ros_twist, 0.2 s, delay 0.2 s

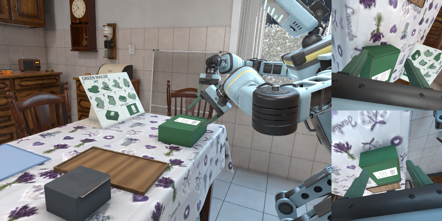R 553 -187 179, 4 49 -87, -100 9 0, 80. L 512 202 163, 69 -7 -72, 72 -6 70, 80. Base. Camera 333 1073 394, 33 -91 -24, -94 -35 3

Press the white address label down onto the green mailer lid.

right_twist: {linear: {x: 0.000, y: 0.000, z: 0.000}, angular: {x: 0.00, y: 0.00, z: 0.00}}
right_gripper: {position: 0.080}
left_twist: {linear: {x: 0.000, y: 0.000, z: 0.000}, angular: {x: 0.00, y: 0.00, z: 0.00}}
left_gripper: {position: 0.080}
cmd_vel: {linear: {x: 0.000, y: 0.000}, angular: {z: 0.00}}
